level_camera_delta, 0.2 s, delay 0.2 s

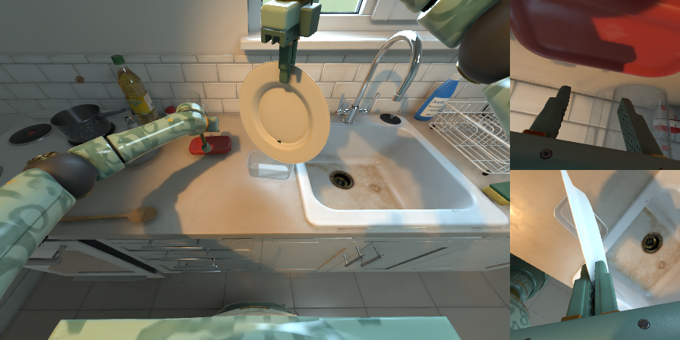R 67 144 394, 7 99 11, 61 -13 78, 3. L -187 412 580, -3 67 75, -100 0 -4, 55. Camera 1389, 0 76 65, 100 0 0

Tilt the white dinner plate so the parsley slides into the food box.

R480501482519473488497 L500500500
